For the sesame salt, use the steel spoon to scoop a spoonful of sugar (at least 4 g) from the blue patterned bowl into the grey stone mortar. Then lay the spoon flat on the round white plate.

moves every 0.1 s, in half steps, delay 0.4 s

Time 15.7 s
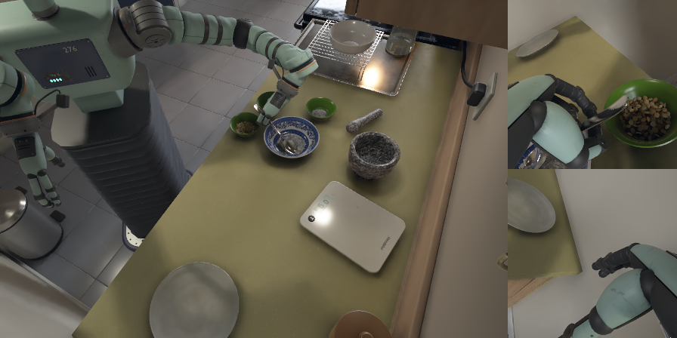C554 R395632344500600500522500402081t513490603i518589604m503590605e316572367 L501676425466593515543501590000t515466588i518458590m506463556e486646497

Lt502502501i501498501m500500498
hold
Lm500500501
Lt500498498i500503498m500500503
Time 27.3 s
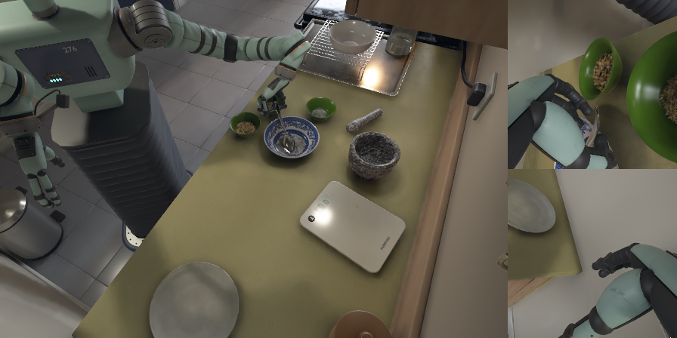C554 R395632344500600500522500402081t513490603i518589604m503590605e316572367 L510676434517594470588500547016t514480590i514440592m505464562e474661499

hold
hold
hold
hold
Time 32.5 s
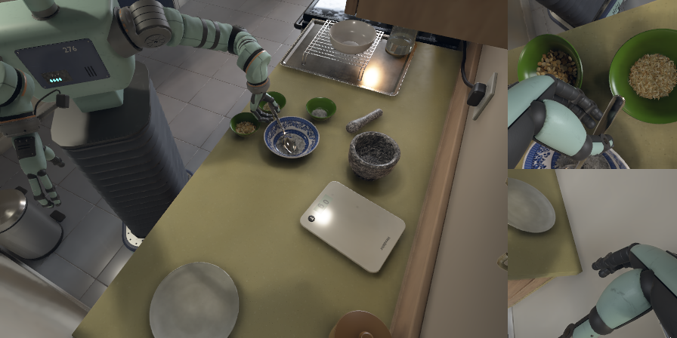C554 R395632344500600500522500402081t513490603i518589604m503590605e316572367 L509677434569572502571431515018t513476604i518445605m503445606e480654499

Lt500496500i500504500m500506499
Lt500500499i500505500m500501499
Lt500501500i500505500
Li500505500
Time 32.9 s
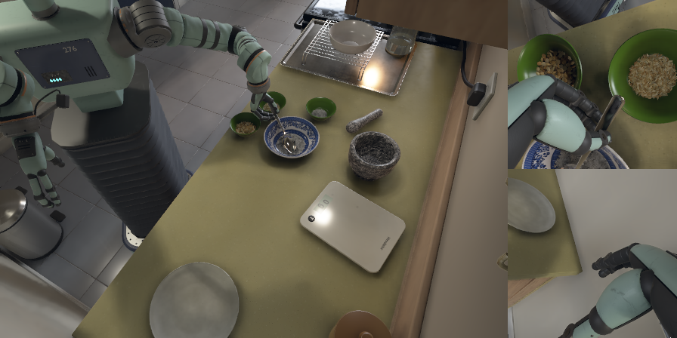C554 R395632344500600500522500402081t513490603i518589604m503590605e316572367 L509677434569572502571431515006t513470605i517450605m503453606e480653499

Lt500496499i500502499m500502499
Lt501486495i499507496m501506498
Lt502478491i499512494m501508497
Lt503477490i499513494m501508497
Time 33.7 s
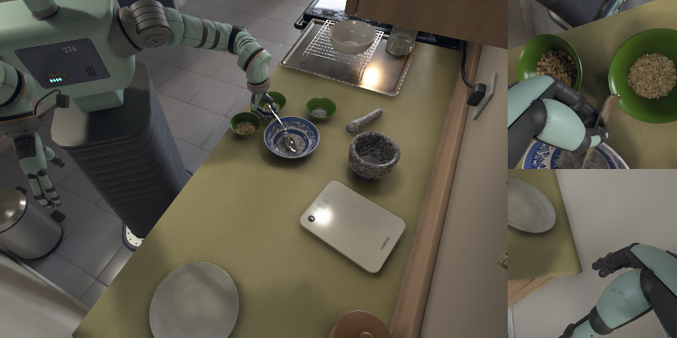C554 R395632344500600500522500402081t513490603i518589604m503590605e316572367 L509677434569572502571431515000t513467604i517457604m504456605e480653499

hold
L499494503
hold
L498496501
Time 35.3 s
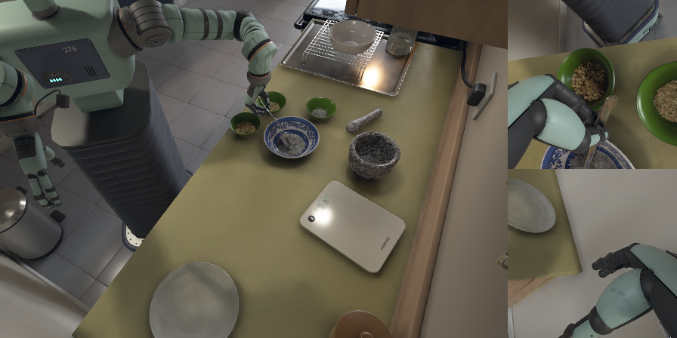C554 R395632344500600500522500402081t513490603i518589604m503590605e316572367 L503669432551585510580448530000t513467604i515457604m504457604e487641499

L480500496493484521500
L486508498494490514500
L491504500496494506500
L496498500499498503500
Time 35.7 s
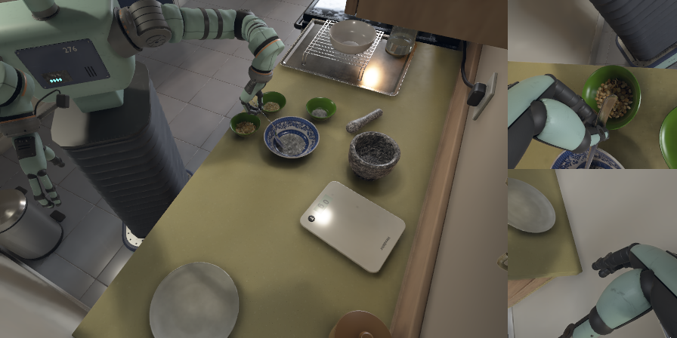C554 R395632344500600500522500402081t513490603i518589604m503590605e316572367 L497668430528595510583470548000t513467604i515457604m504457604e486641500

Lt502480490m500507496
hold
hold
hold
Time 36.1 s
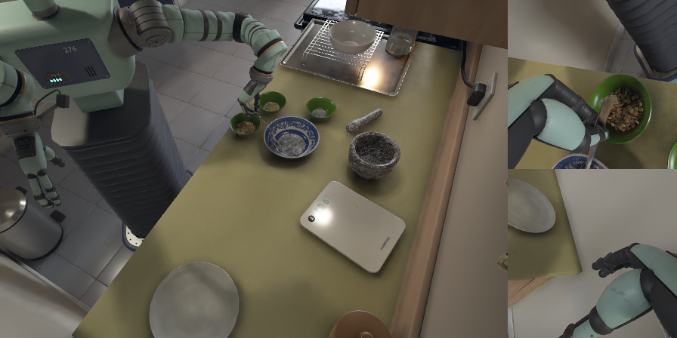C554 R395632344500600500522500402081t513490603i518589604m503590605e316572367 L495669430521597509582477553000t513467604i515457604m504457604e485643501

hold
hold
L505506506497502495500
L512514512496504491500
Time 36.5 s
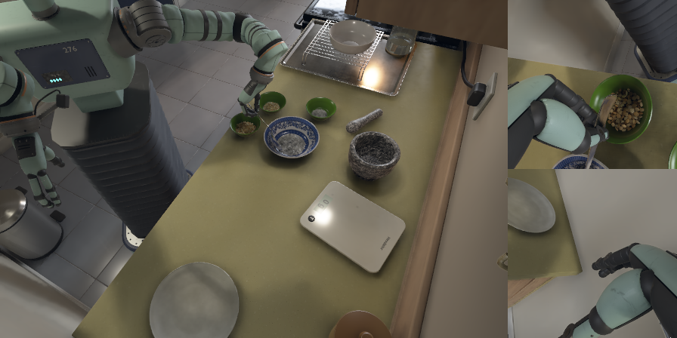C554 R395632344500600500522500402081t513490603i518589604m503590605e316572367 L495669429521597509582478552000t512467603i515457604m503457604e485643500

L521508514
L529500517498498501500
L530498516t501480491m501506497e496506502
L528498515499496498500
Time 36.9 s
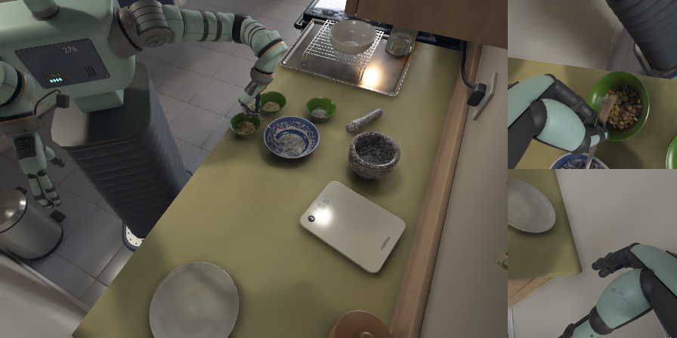C554 R395632344500600500522500402081t513490603i518589604m503590605e316572367 L496671430523597508582476552000t512467603i515457604m503457604e485644501

L529496517499496498500
L529496517
L525496514500496496500m500507496
L521498512505496491500
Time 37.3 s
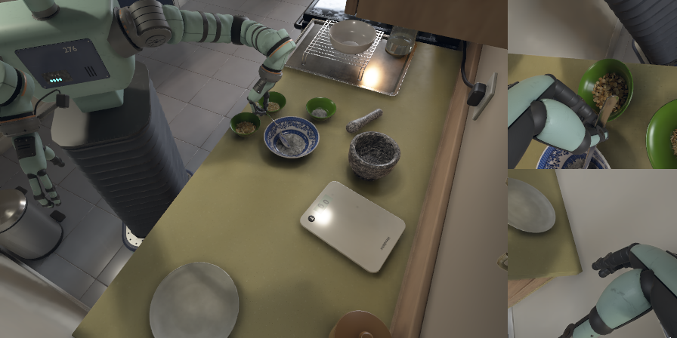C554 R395632344500600500522500402081t513490603i518589604m503590605e316572367 L502672433523597507582477553000t512467603i515457604m504457604e483646502

L513498505511496486500
L504496498514494479500
L496494493519494475500
L492494493522496471500e517478485
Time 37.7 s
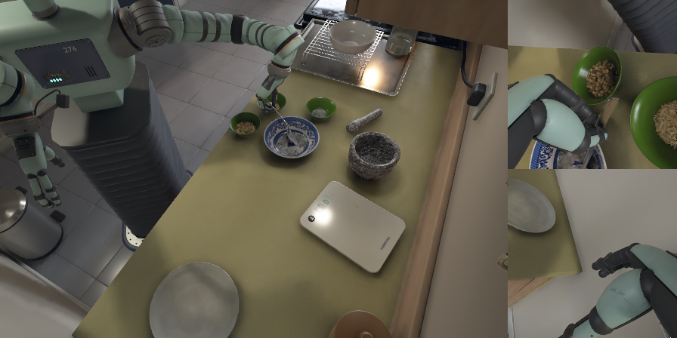C554 R395632344500600500522500402081t513490603i518589604m503590605e316572367 L509672437526596508579474555000t512467604i515457604m503457604e483645502

L488492493524496472500e521472483
L487492491523492475500
L488494488523492475500
L487496487525492474500
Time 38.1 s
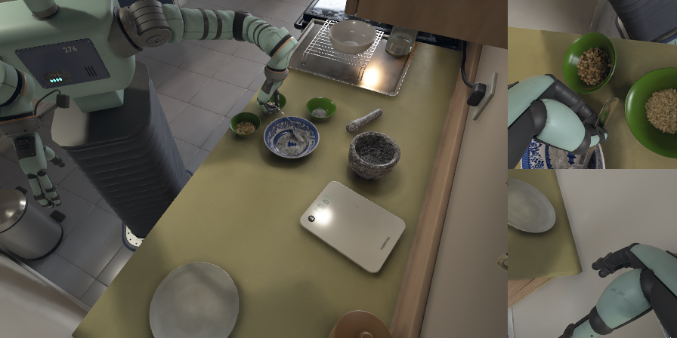C554 R395632344500600500522500402081t513490603i518589604m503590605e316572367 L510671436539590521572456553000t511467604i515458604m503457604e485642501

L484498481527488473500
L480500478527486473500
L479506475525484474500
L481510476523486475500e520426410
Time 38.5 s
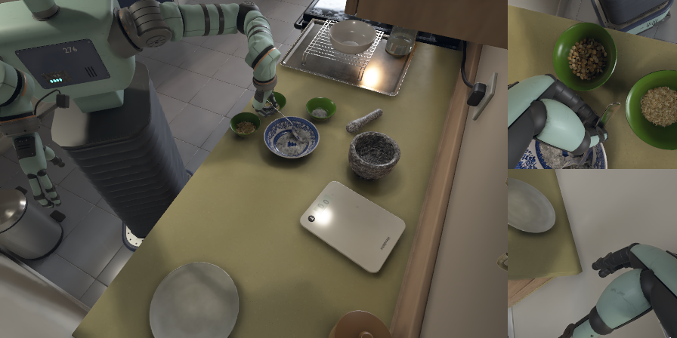C554 R395632344500600500522500402081t513490603i518589604m503590605e316572367 L509670434554574540559433546000t511467604i515458603m503456604e490634497

L486508485518490473500e511462423
L487506495513496471500t503478490i502511495
L482510504510508471500
L478510509506518472500
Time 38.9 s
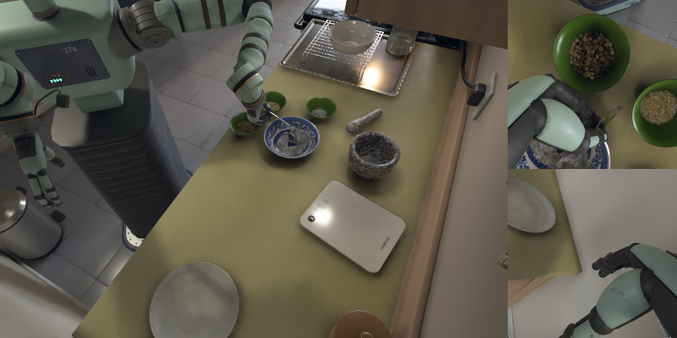C554 R395632344500600500522500402081t513490603i518589604m503590605e316572367 L505671429561551560538414534000t511468604i515459603m503456604e498615482

L478502515502526477500
L481494520498528483500
L486494516498516492500
L492496506501504497500
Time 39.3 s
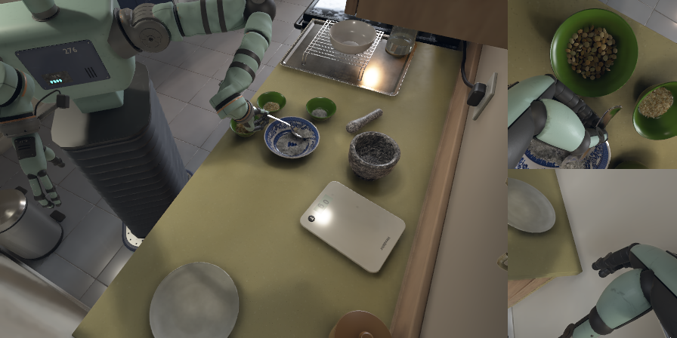C554 R395632344500600500522500402081t513490603i518589604m503590605e316572367 L503673428571530563518405524000t511467604i514458603m503456604e500612469

L498496501
L500498500500500500500
hold
hold
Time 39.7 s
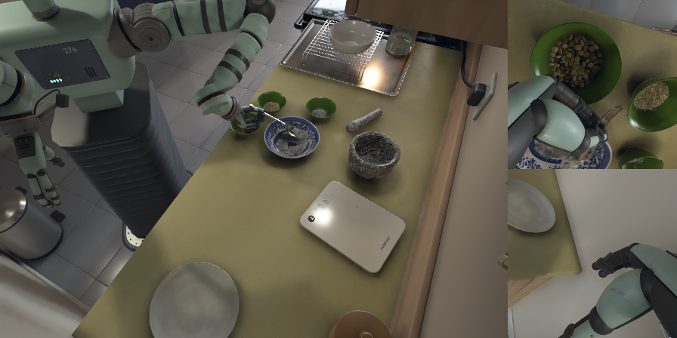C554 R394632344500600500522500402081t513490603i518589604m503590605e316572367 L500673431583521552511403522000t511467604i515458604m503456604e500613469

hold
hold
hold
hold
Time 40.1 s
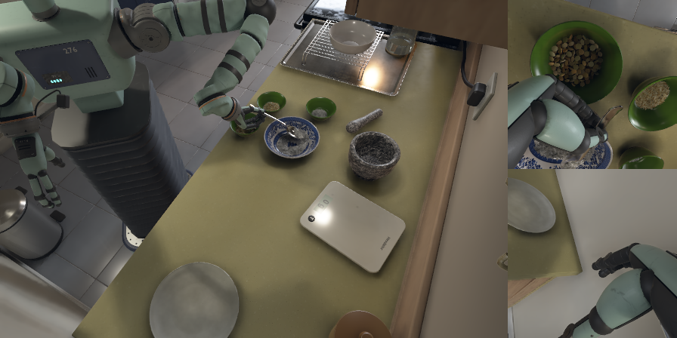C554 R395632344500600500522500402081t513490603i518589604m503590605e316572367 L500673430583521552511403521000t511467604i515458604m503456604e500613469

L502498499500500491500
L508498494501498484500
L518494487502498477500
L530486479502500472500t504478490
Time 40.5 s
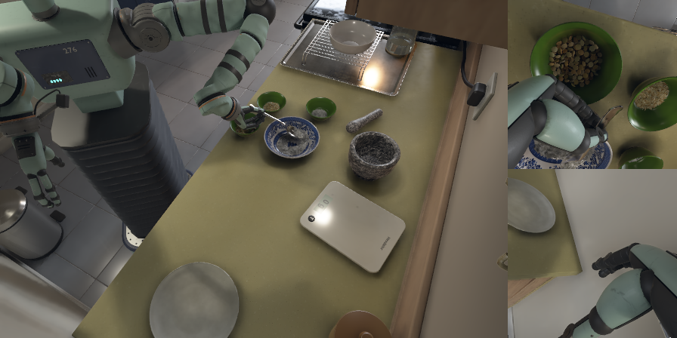C554 R395632344500600500522500402081t513490603i518589604m503590605e316572367 L500673431583521552511403521000t511467604i515458604m503456604e500613469

L540468473500502478500e501492484
L549450469498502487500e500472491
L557448467499502494500e499480503
L563458464498504496500
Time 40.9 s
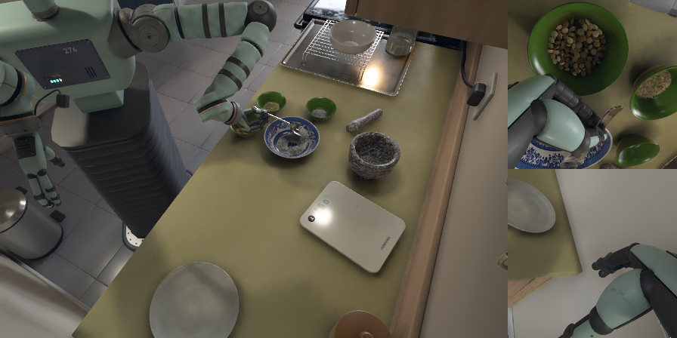C554 R395632344500600500522500402081t513490603i518589604m503590605e316572367 L504672428584509553498402520000t511467604i515458604m503456604e501617466

L568464462496504497500
L570476461495502498500
L572486460495504498500
L573492457495504498500
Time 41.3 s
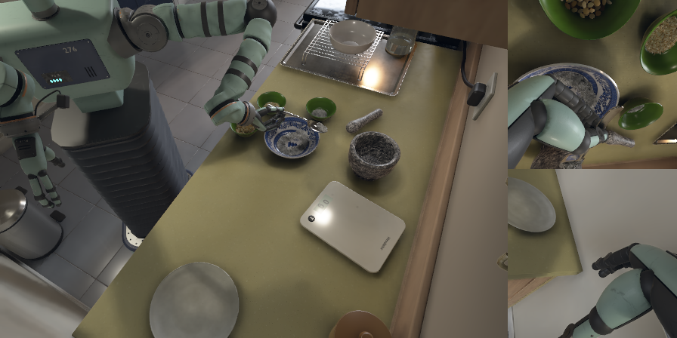C554 R395632344500600500522500402081t513490603i518589604m503590605e316572367 L516663421585502552490403520000t511467604i515458604m503456604e501614464

L571498458495504498500
L569502459495504498500
L555502466495504498500e495544476
L538502477496504497500e495534480
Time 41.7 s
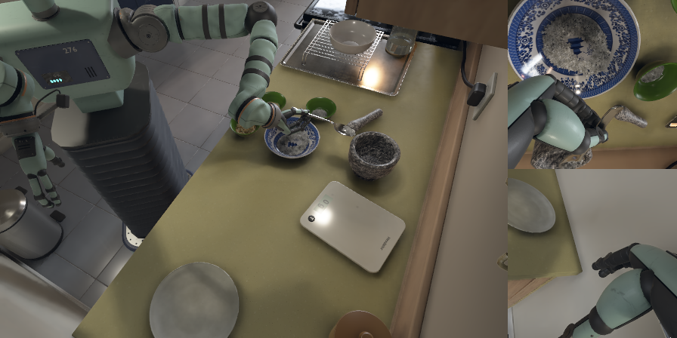C554 R395632344500600500522500402081t513490603i518589604m503590605e316572367 L535659411586503551489403524000t511467604i515458604m503456604e501619463

L517500489
hold
hold
hold
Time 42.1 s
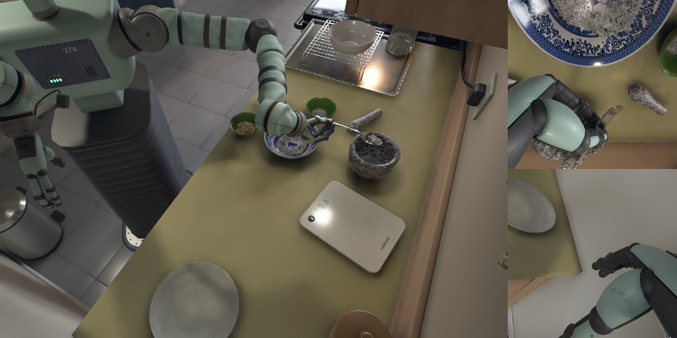C554 R395632344500600500522500402081t513490603i518589604m503590605e316571367 L548660404587504550489404527000t511467604i515458604m503456604e500627458

hold
Lt505478490
L498496501498500501500
L497492499493498508500
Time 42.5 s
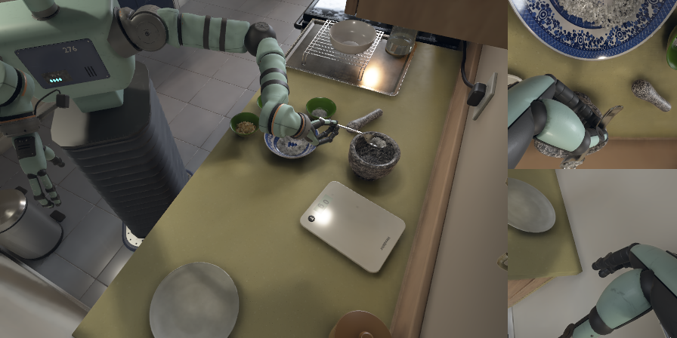C554 R395632344500600500522500402081t513490603i518589604m503590605e316572367 L549660404587504549489404527000t511467604i515458604m503456604e500628458

L495488498486496516500
L494486496481494525500
L496482496476494532500
L498480496473494536500
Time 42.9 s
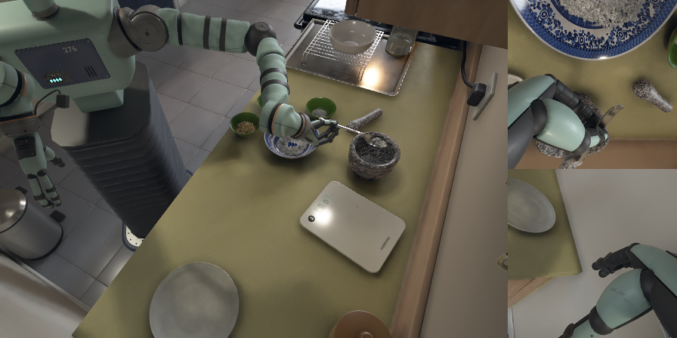C554 R395632344500600500522500402081t513490603i518589604m503590605e316572367 L549660403587505549490404528000t511468604i515458604m503456604e500628458

L500480500473494536500
L502480504473496536500
L504482504473498536500
L506484508472500534500e500500518
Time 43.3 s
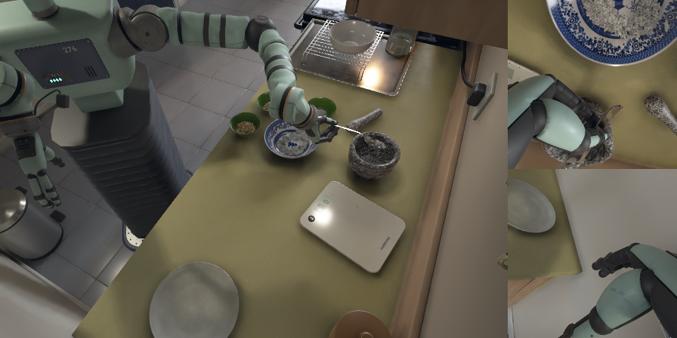C554 R395632344500600500522500402081t513490603i518589604m503590605e316572367 L548659402580535549511412546000t511468604i515458604m503456604e501623460

L508486512471500532500e501506515
L509486513471500532500e499514512
L509486513471500532500e499514507
L509488513471500532500
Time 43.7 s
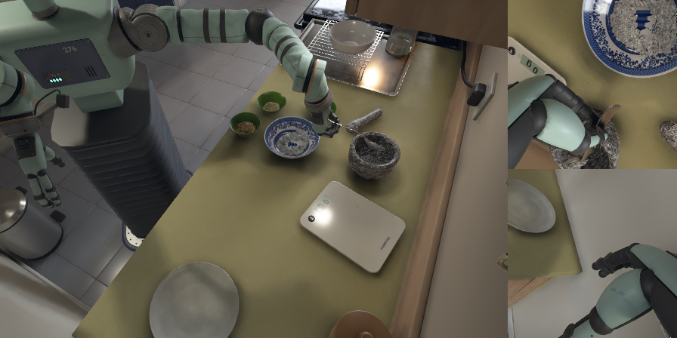C554 R395632344500600500522500402081t513490603i518589604m503590605e316572367 L549656402565565540532430564000t511468604i515458604m503456604e501621464

L509488513473500531500
L508488512478500524500
L504492507484500517500
L500494504493500508500
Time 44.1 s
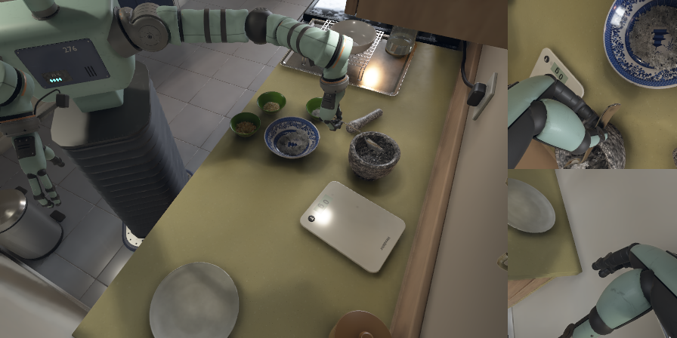C554 R395632344500600500522500402081t513490603i518589604m503590605e316571367 L551655404549584524545452576000t511468604i515458604m503456604e501622466

hold
hold
hold
hold
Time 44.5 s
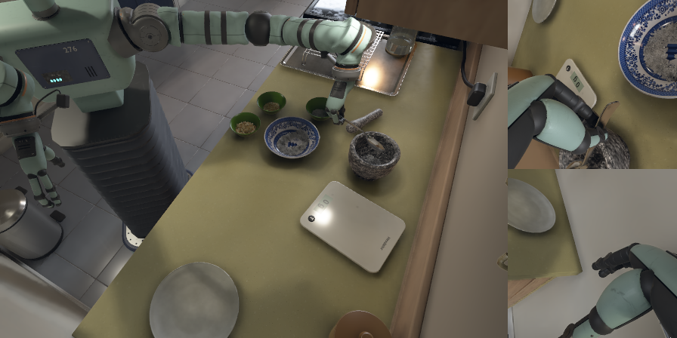C554 R395632344500600500522500402081t513490603i518589604m503590605e315572367 L552654405533594510551473581000t512467604i514458604m503456604e500624466

hold
L488490504504502496500
L477484507511504490500
L462480514518508482500
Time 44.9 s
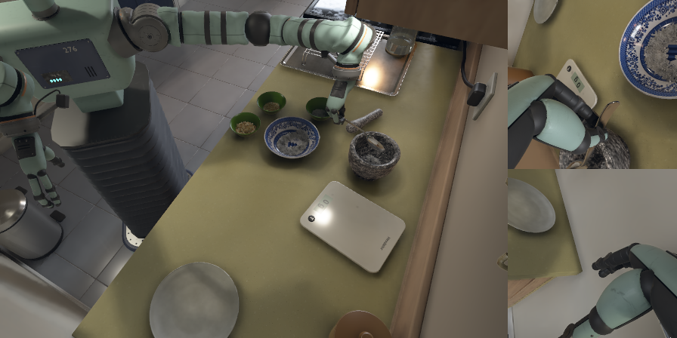C554 R395632344500600500522500402081t513490603i518589604m503590605e315572367 L552654405533594510551473581000t512467604i514458604m503457604e501624466

L445478520522512480500
L427484532519518484500
L415492544516524488500t504477489
L413500550512526492500
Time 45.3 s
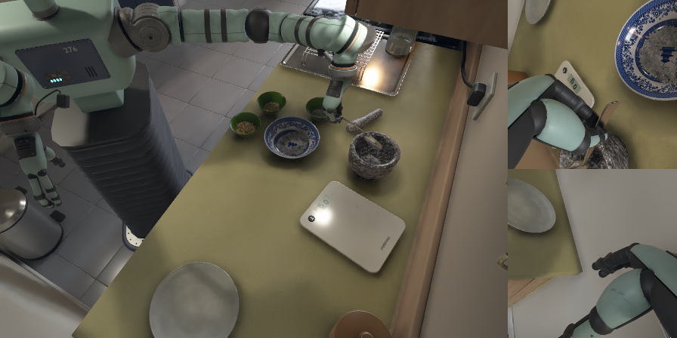C554 R395632344500600500522500402081t513490603i518589604m503590605e315572367 L550652406539591515551465578000t512467604i514458604m503457604e500623468

L414506552510526497500e485528554
L414510552508526503500
L416516551504526507500
L420524551502526513500
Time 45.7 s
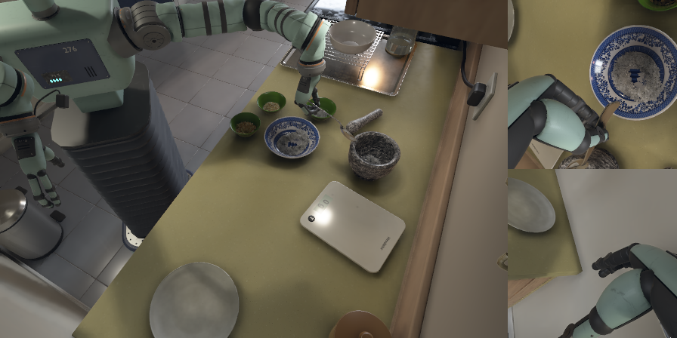C554 R395632344500600500522500402081t513490603i518589604m503590605e315572367 L534650413552583520557448564000t512467604i514458604m503457604e499620479

L423528552502526517500
L428540549500524522500
L441550543499522525500
L467550528500514522500e477546520
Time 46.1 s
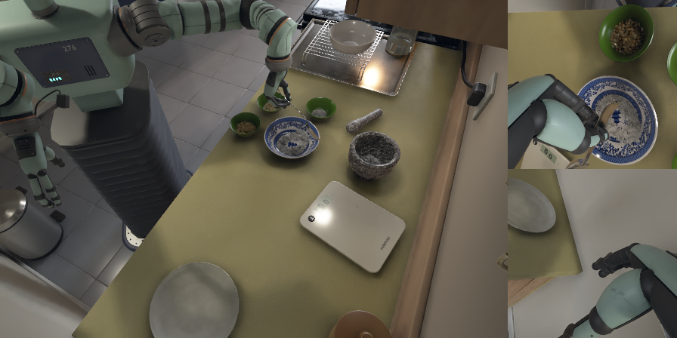C554 R395632344500600500522500402081t513490603i518589604m503590605e316571367 L516654423554583512569447550000t512467604i514458604m503456604e494626492

L490544512499506516500e486542503
L499524503498502510500
L498504501
hold
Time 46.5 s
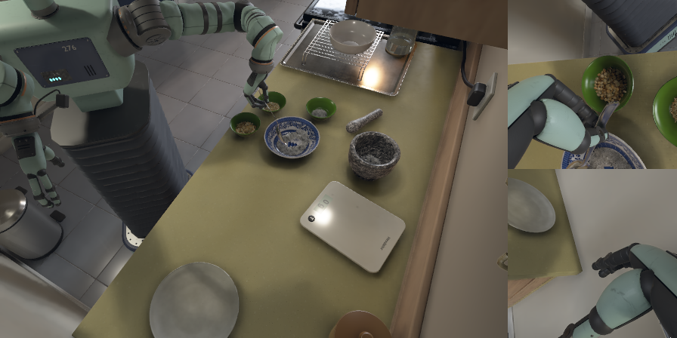C554 R395632344500600500522500402081t513490603i518589604m503590605e316572367 L501665432541591503585461536000t512467604i514458604m503456604e486637503

hold
hold
hold
L504508498500496500500
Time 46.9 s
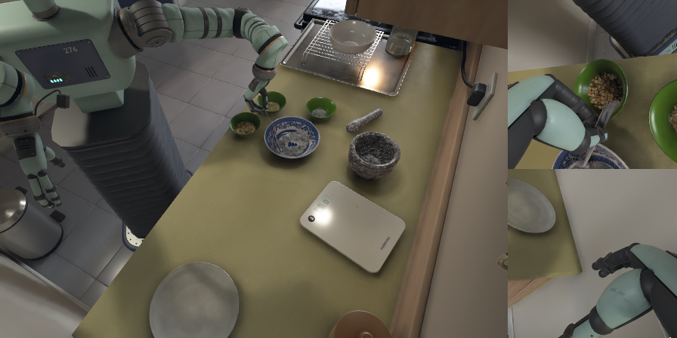C554 R395632344500600500522500402081t513490603i518589604m503590605e316572367 L501669432537593502587465536000t512467604i514458604m503456604e485640503

L509518496500492500500
L518512496500490500500
L525502497499488503500
L525498501496486502500
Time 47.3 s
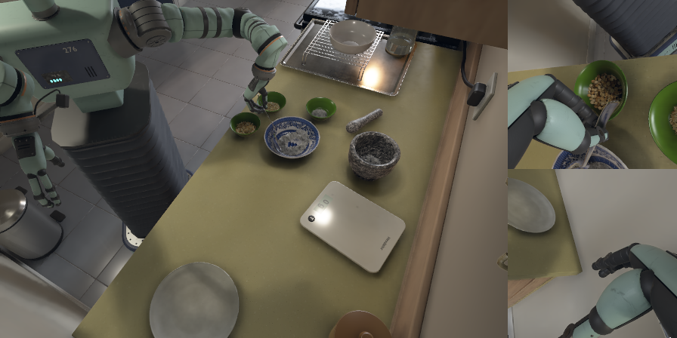C554 R395632344500600500522500402081t513490603i518589604m503590605e316572367 L502670432537593503586465537000t512467604i514458604m503456604e485641502

L522496505497486499500
L520496508497484499500
L520496513497484499500t503477489i502512494
L518496518500488496500
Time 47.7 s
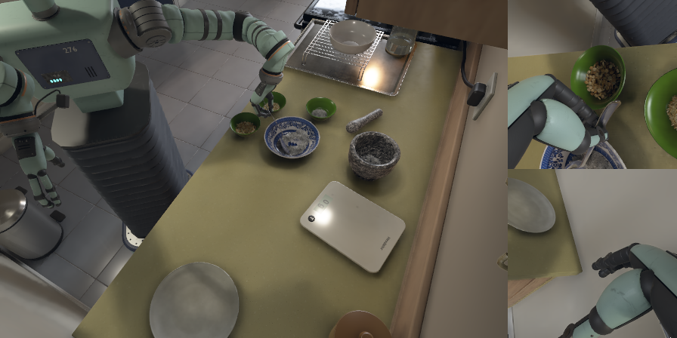C554 R395632344500600500522500402081t513490603i518589604m503590605e316572367 L506672432535594505584466543000t512467604i514458604m503456604e485642501

L515498522502494490500
L513498522507500483500i500510495e492508506
L509496518513504476500i500509496
L498496510515502472500
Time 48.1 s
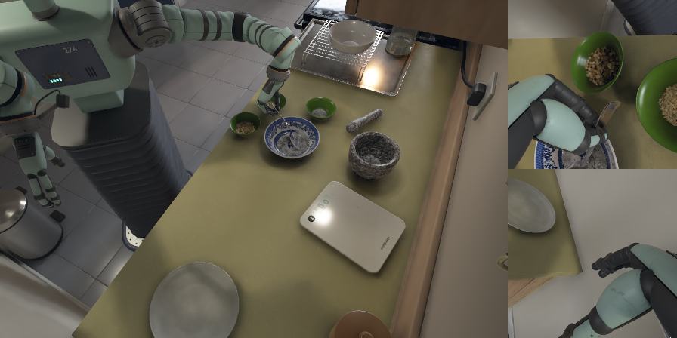C554 R395632344500600500522500402081t513490603i518589604m503590605e316572367 L511672434535594508578467553000t512467604i516458604m503456604e485643502

L490494503516498470500
L487492500519496471500
L485492501520494472500i499508496
L484494495519492471500
